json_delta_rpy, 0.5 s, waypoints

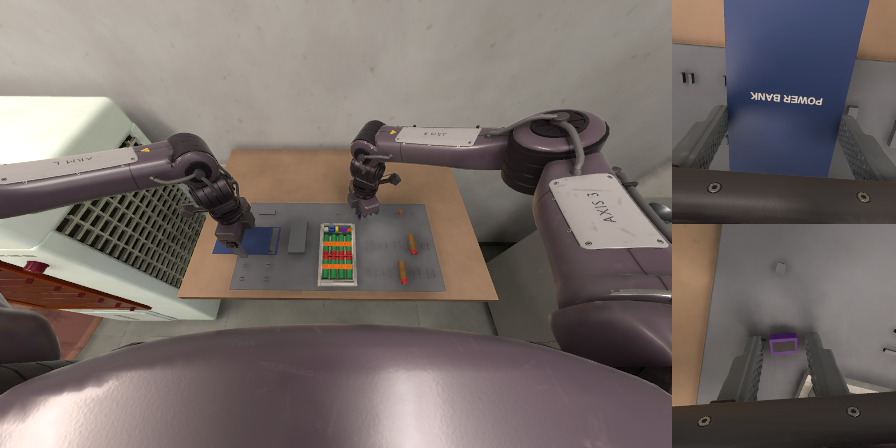R 530 -80 24, 0 -1 -100, -93 -36 0, 34. L 423 251 68, 0 0 -100, 100 -2 0, 87. Base. Head 0 58. Camera 126 1 626, 53 0 -85, 0 -100 0

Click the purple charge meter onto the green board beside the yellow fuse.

{"right": {"position": {"x": 0.0, "y": 0.1, "z": 0.0}, "grip": 0.15}, "left": {"position": {"x": 0.1, "y": 0.0, "z": 0.0}, "rotation": {"roll": 0.0, "pitch": 0.1, "yaw": 0.0}, "grip": 0.76}, "base": {"forward": -0.1, "left": 0.0, "turn_left": 0.0}}
